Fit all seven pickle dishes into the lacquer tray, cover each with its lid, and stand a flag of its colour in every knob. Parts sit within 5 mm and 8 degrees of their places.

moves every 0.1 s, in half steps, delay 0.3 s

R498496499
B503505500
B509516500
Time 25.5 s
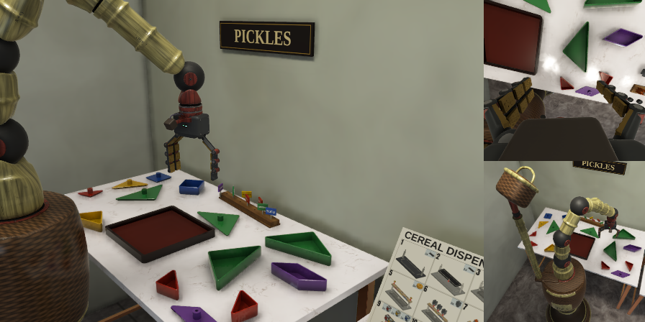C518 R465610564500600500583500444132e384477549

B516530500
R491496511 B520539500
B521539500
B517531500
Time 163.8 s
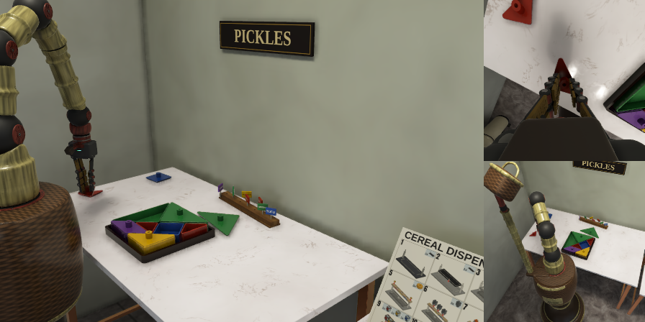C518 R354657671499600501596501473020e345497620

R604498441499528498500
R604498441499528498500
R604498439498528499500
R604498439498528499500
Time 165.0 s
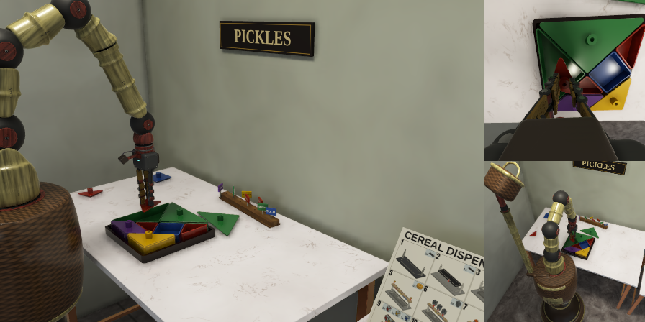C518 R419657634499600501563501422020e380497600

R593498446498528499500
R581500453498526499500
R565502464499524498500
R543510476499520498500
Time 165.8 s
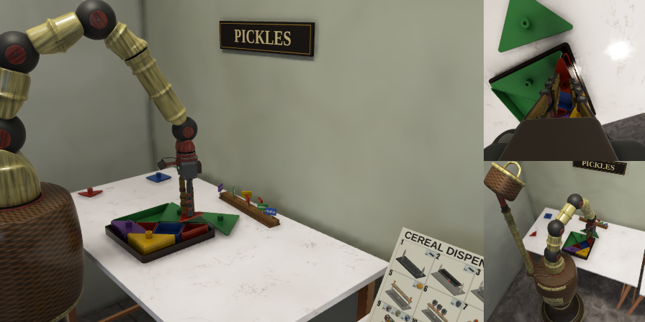C518 R454658614499600501530501405020e399504589

hold
hold
R498498499
hold
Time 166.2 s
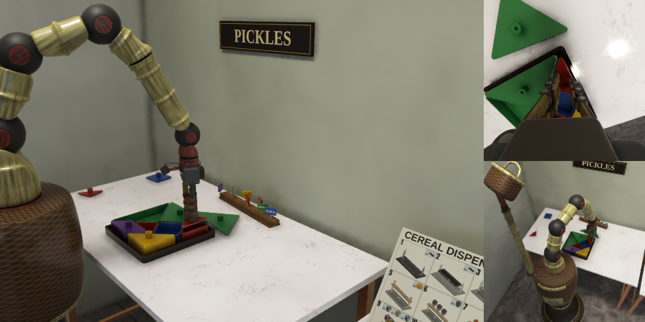C518 R456662613500600500527500404020e402507590

R494498502
hold
hold
hold
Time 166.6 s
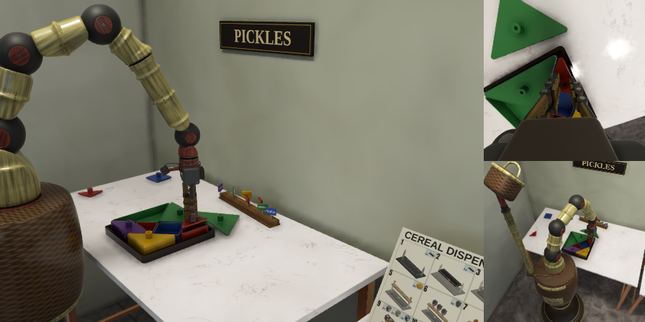C518 R456662613500600500527500404020e402507590

hold
R497500497
R495506495
R495508497
R496508499
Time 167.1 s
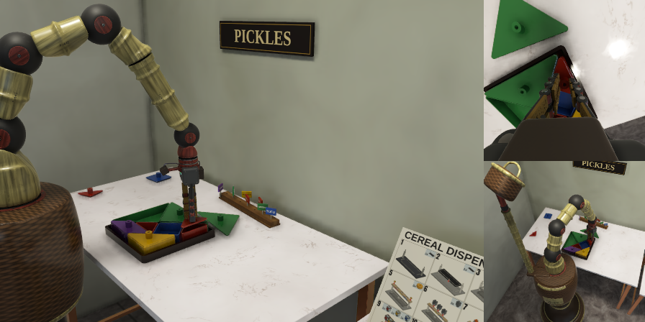C518 R456663613500600500527500404020e402507590

R498508499
R498508499
R498508499
R498506499
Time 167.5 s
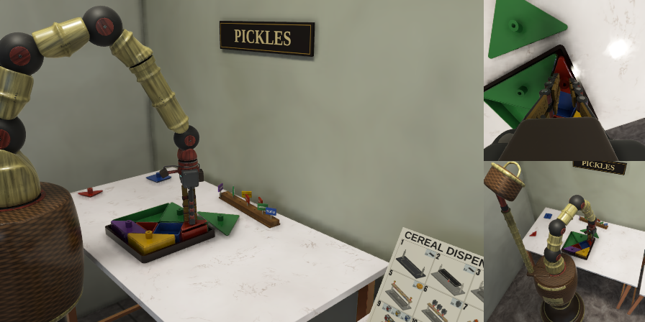C518 R455665613500600500527500404020e402508590

R496504499
R496502499500502500516
hold
hold
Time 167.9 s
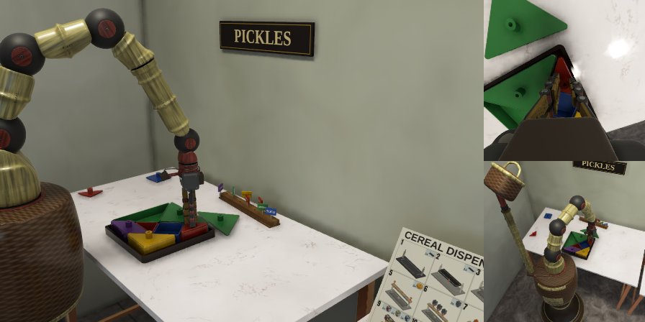C518 R456667613500600500527500404020e404510590

hold
hold
hold
hold
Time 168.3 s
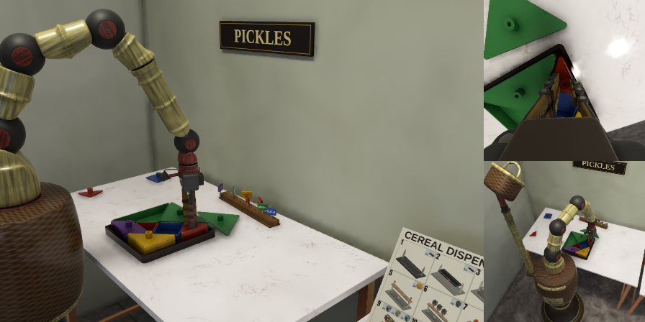C518 R455668613500600500526500403025e404510591

hold
hold
hold
R498496501
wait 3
R498486499
R498476499
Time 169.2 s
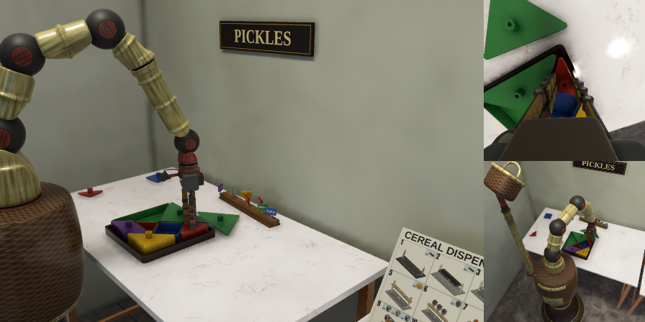C518 R455668613500600500526500403036e404510591

R498464499
R496460499
R493470504
R486484510
R470494527500498500500
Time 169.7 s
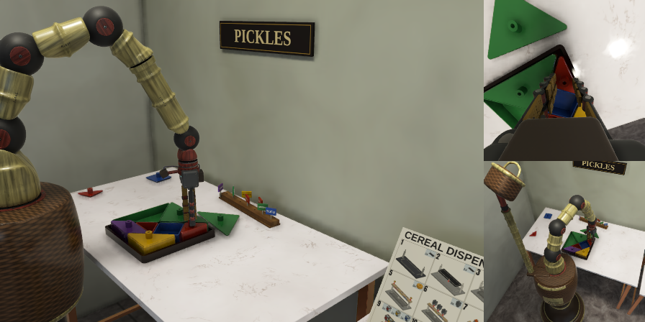C518 R455664613500600500526500403036e402507590

R449496543500498500503
R429496559
R417496570500498500500
R412496573
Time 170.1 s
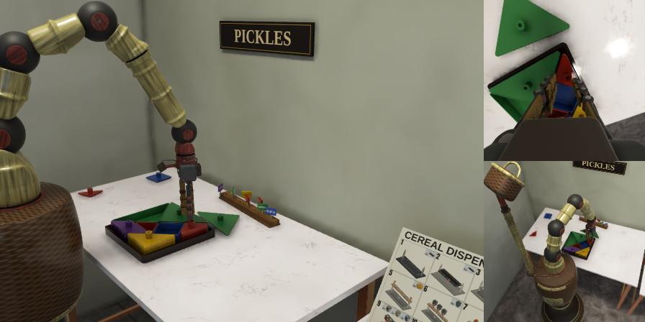C518 R453660616500600500526500404036e399505591

R410498574502496501500
R412498573502496501500
R412498573501494502500
R413496575501494502500
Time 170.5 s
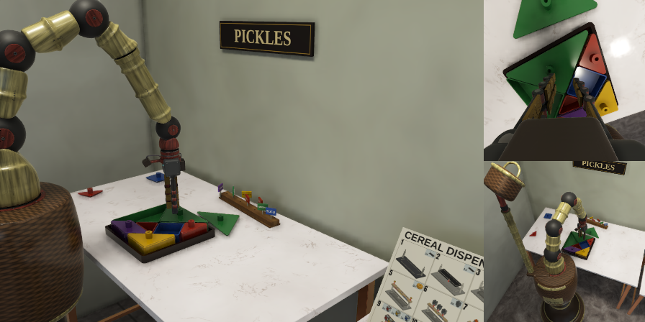C518 R437660630501600500528499404039e390502599

R413496575502494501500
R413496575502492501500
R412498573502492501500
R415498575501492502500
